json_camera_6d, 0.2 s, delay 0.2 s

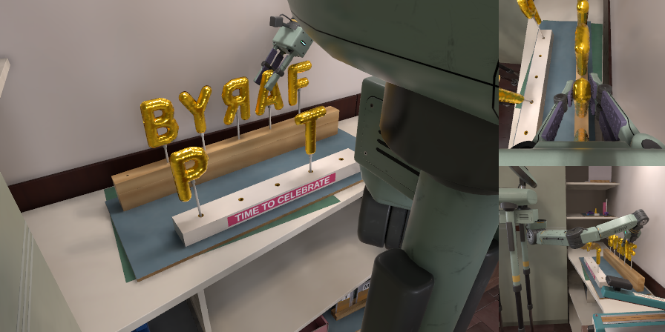R 45 -216 933, -53 84 13, -50 -43 75, 24. Camera 544, -6 -84 -53
{"arm": {"position": [0.045, -0.216, 0.933], "rotation": [-0.681, -0.331, -0.653, -0.505, -0.435, 0.746], "gripper": 0.024}}

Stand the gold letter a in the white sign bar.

{"arm": {"position": [0.045, -0.228, 0.926], "rotation": [-0.681, -0.331, -0.653, -0.505, -0.435, 0.746], "gripper": 0.014}}
